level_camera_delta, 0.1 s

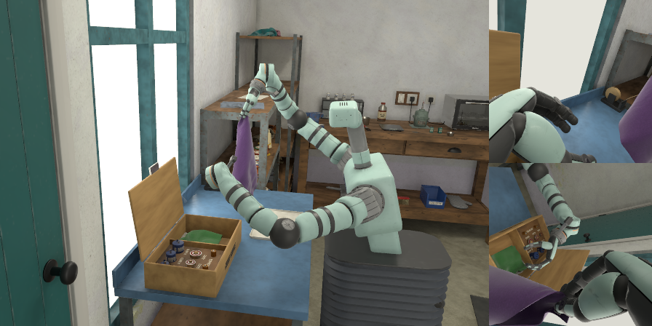R 4 296 1669, -46 88 8, -19 -1 -98, 0, tips 12 35 105, 19 41 105, 5 38 105. L -66 515 1496, 47 53 71, 83 0 -55, 39, tips 13 -13 104, 18 -65 105, 3 -65 105. Base. Camera 758, 1 28 96, 100 -3 0

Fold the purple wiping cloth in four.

R502500500501495500500t503521491i497486494m499494496 L500500500499502500500t500500500i500500500m500500500 B500500500
